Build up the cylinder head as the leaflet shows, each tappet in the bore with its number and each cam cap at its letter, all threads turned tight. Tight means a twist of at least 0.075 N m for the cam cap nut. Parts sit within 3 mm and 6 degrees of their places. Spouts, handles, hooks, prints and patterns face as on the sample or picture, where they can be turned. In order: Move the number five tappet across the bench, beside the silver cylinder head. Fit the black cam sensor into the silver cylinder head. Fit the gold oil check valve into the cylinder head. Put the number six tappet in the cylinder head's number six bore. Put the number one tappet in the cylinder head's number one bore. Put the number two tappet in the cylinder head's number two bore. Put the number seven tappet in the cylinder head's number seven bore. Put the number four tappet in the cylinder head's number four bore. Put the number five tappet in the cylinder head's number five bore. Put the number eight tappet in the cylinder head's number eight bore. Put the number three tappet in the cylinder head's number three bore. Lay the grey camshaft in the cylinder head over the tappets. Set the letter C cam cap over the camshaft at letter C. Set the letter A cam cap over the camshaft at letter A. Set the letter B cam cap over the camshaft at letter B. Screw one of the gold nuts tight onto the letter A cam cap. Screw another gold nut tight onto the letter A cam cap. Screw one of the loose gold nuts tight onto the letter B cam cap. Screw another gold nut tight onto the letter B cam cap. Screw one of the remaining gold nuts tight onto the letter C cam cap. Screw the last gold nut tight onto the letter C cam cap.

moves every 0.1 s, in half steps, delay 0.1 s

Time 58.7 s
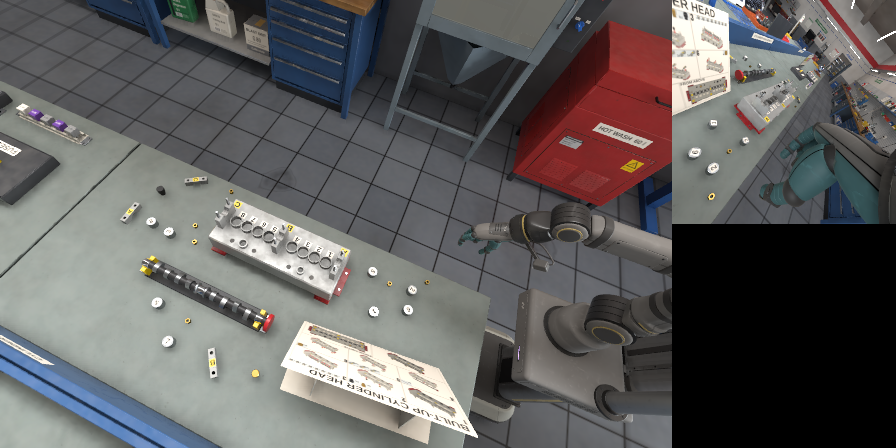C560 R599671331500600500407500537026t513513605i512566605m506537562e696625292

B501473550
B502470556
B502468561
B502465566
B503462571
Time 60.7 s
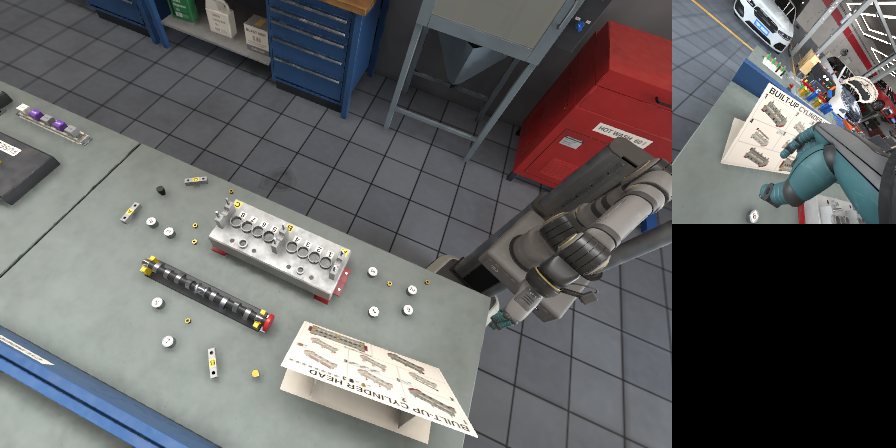C560 R607671288500600500424500435026t513513605i512566605m506537562e687625354

B503462571
B503465567
B502467562
B502470556
B501473550
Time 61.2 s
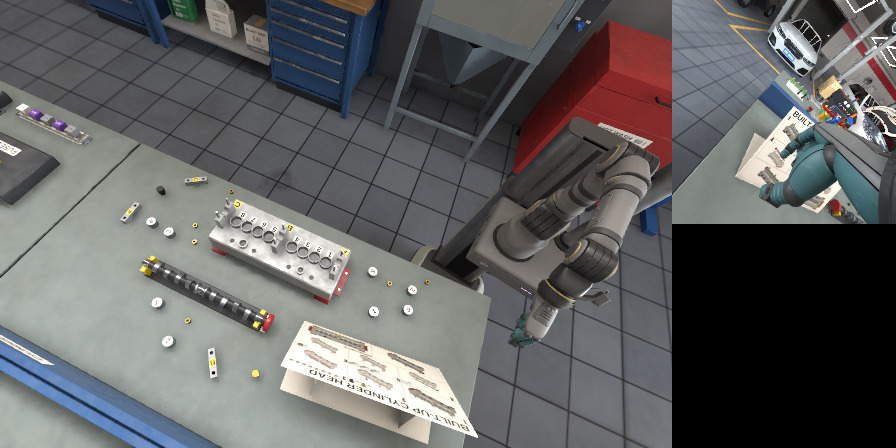C560 R615671280500600500444500417026t513513605i512566605m506537562e674625366

B501477544
B501480537
B501484530
B500487523
B500491517
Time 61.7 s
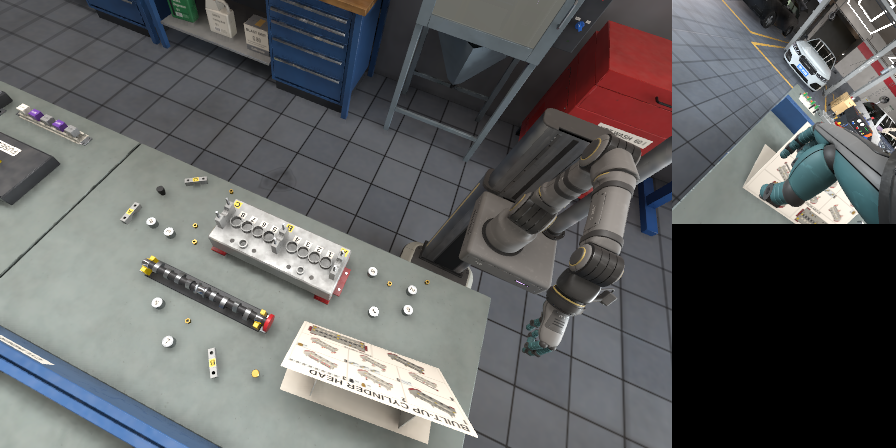C560 R620671277500600500456500410026t513513605i512566605m506537562e667625370

B500495510
hold
hold
hold
hold
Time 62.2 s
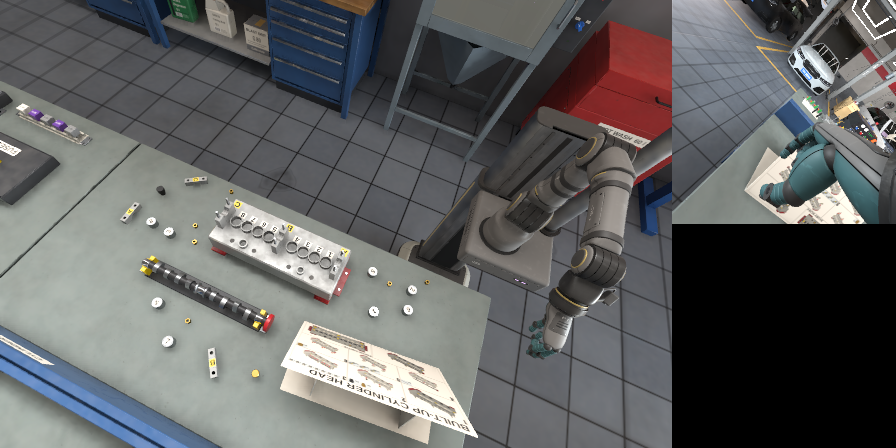C560 R621671276500600500458500409026t513513605i512566605m506537562e666625371

hold
B500497500
B501490500
B502482500
B503474499
B504467499
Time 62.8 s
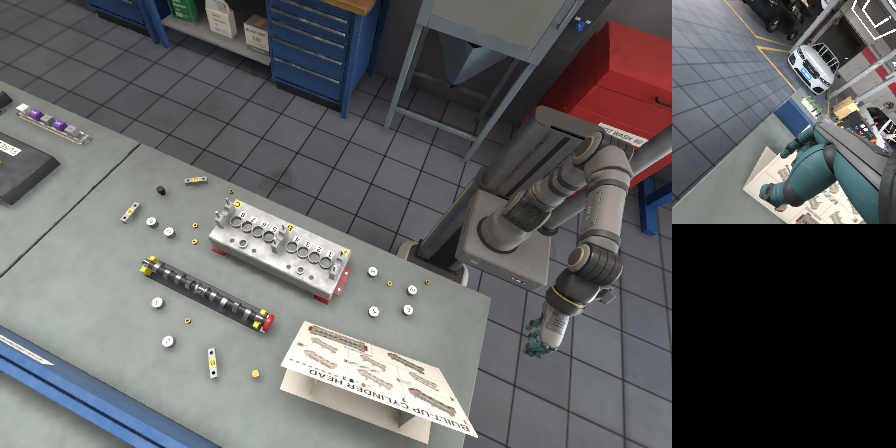C560 R617671278500600500458500409026t513513605i512566605m506537562e660625373

B505459499
B505453500
B505447499
B506442499
B507437499
